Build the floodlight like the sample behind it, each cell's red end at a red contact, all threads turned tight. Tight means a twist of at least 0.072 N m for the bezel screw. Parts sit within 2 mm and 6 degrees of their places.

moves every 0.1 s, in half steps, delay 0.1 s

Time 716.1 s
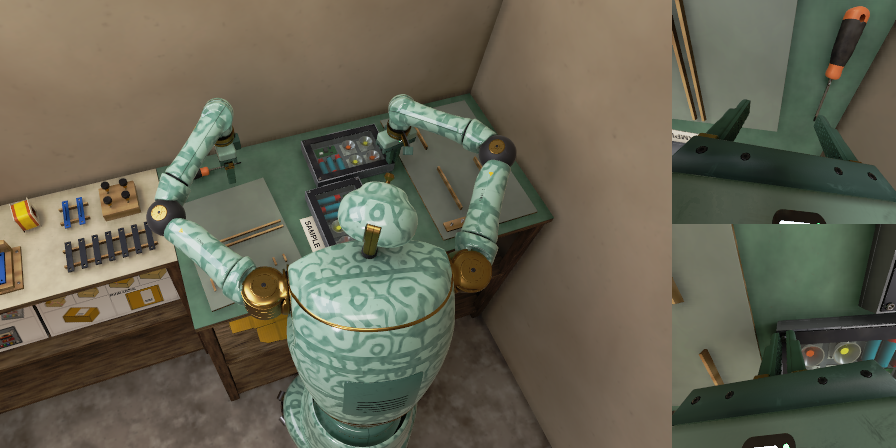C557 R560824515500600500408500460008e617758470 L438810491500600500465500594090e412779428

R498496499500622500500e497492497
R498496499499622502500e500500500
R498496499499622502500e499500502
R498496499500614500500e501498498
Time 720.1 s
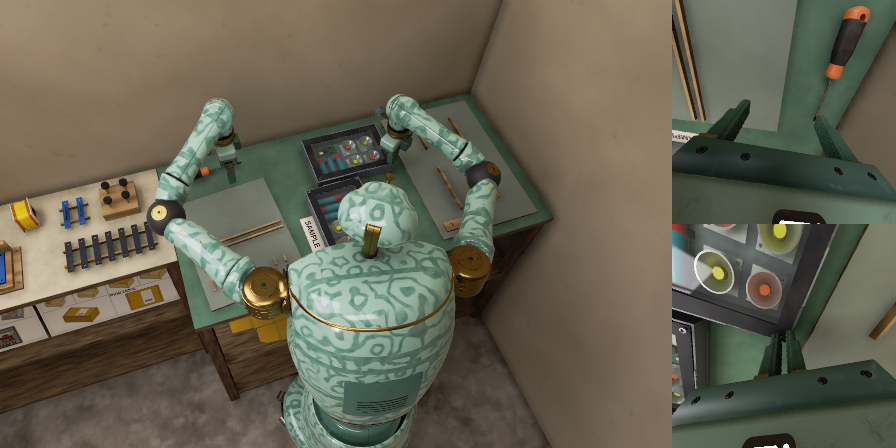C557 R560824514500600500568500573009e617789475 L438811491500600500465500594090e412779428

R500498500500622500500
R500498500500622500500
R500498500500622500500
R502496501498624499500
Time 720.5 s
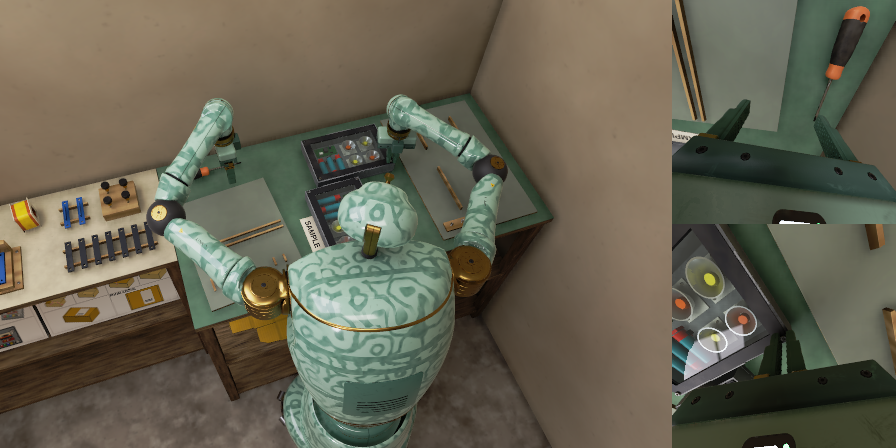C557 R560824514500600501600500493008e619782474 L438811491500600500465500594090e412779428

R503496500498622499500
R503496500500622500500
R501496498500622500500
R501496498498622499500
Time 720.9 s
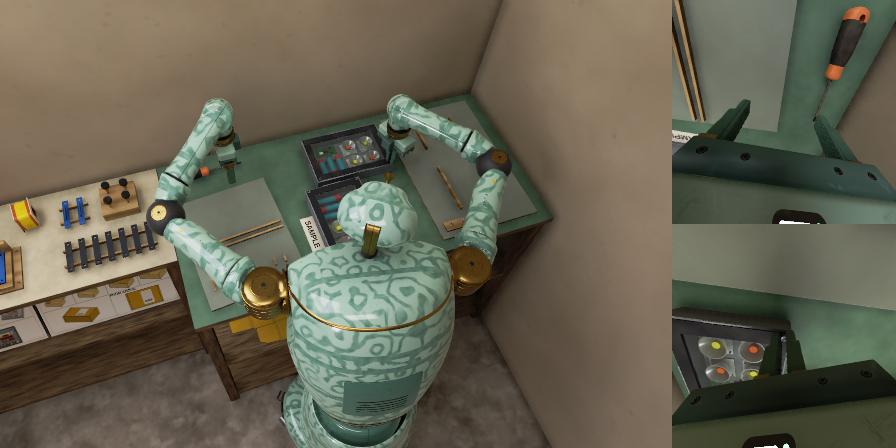C557 R560824514500600500558501418008e620774473 L438811491500600500465500594090e412779428

R501496498498622499500
R501496498498622499500
R501496498498622499500
R501496498498622499500
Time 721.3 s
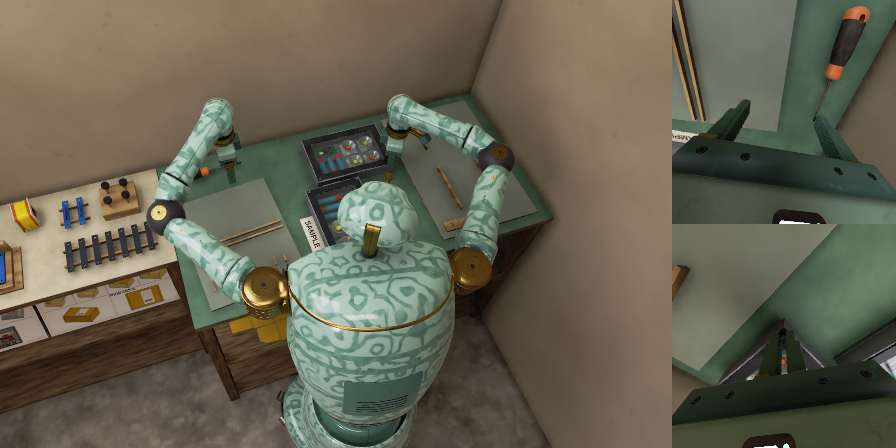C557 R560824515500600500473500404008e619767472 L438811491500600500465500594090e412779428

R501496498500622500500e491456489
R500496497500622500500
R500496497498622499500
R500496497497622500500
